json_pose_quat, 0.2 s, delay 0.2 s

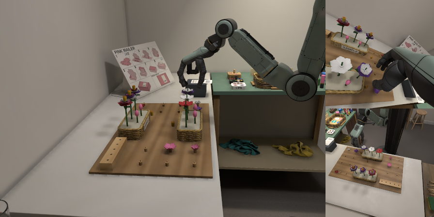R 540 146 949, 5 2 -100, 97 25 6, 45, tips 19 24 149, 31 88 150, 9 88 150, -14 48 79. Base. Camera -197 1060 1261, 67 -66 -34, -72 -70 -4
{"arm": {"position": [0.540, 0.146, 0.949], "rotation": [0.015, 0.610, 0.792, 0.024], "gripper": 0.045, "thumb": [0.019, 0.024, 0.149], "index": [0.031, 0.088, 0.150], "middle": [0.009, 0.088, 0.150], "ring": [-0.014, 0.048, 0.079]}, "base": [0.000, 0.000, 0.000]}

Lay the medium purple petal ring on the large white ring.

{"arm": {"position": [0.562, 0.084, 0.878], "rotation": [0.018, 0.663, 0.748, 0.018], "ring": [-0.014, 0.048, 0.080]}}
